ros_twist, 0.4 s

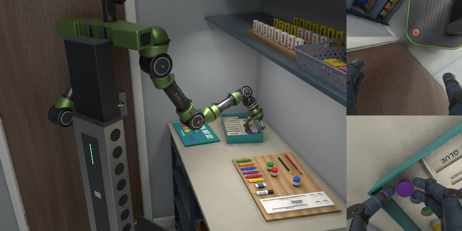R 593 -465 903, 1 2 -100, -17 99 2, 30, tips 0 -24 146, 12 23 147, -12 22 147. L 128 221 768, 21 0 -98, -98 0 -21, 126, tips 0 75 145, 12 -74 147, -12 -74 147. Base. Camera -1103 -1330 1857, 69 60 -41, 64 -77 -4

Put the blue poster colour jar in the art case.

right_twist: {linear: {x: -0.131, y: -0.166, z: 0.083}, angular: {x: 0.00, y: 0.00, z: -0.02}}
right_gripper: {position: 0.030}
right_thumb: {thumb_x: 0.000, thumb_y: 0.000, thumb_z: 0.000}
right_index: {index_x: 0.000, index_y: 0.000, index_z: 0.000}
right_middle: {middle_x: 0.000, middle_y: 0.000, middle_z: 0.000}
left_twist: {linear: {x: 0.000, y: 0.000, z: 0.000}, angular: {x: 0.00, y: 0.00, z: 0.00}}
left_gripper: {position: 0.126}
left_thumb: {thumb_x: 0.000, thumb_y: 0.000, thumb_z: 0.000}
left_index: {index_x: 0.000, index_y: 0.000, index_z: 0.000}
left_middle: {middle_x: 0.000, middle_y: 0.000, middle_z: 0.000}
cmd_vel: {linear: {x: 0.000, y: 0.000}, angular: {z: 0.000}}
